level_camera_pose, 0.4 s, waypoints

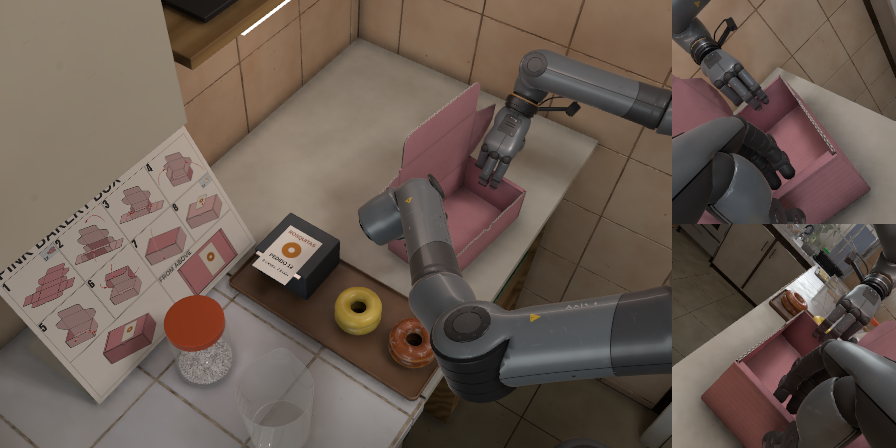R 329 1025 955, -12 99 -3, -55 -9 -83, 28, tips 17 24 124, 25 69 124, 6 68 125, -13 40 67. L 167 1023 777, 1 99 11, -67 9 -73, 28, tips 16 -24 123, 26 -69 124, 6 -69 124, -13 -40 66. Base. Camera 1995, 0 78 63, 100 -1 0
R582756489488599497445491417028t500500500i500500500m500500500r500500500 L542756444501599511433509427028t500500500i500500500m500500500r500500500 B500500500

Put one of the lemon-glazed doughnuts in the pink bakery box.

R585741488489599498438492422027t500500499m500500499 L540741442501599511439509422028t500501500i500499500m500499500r500500499
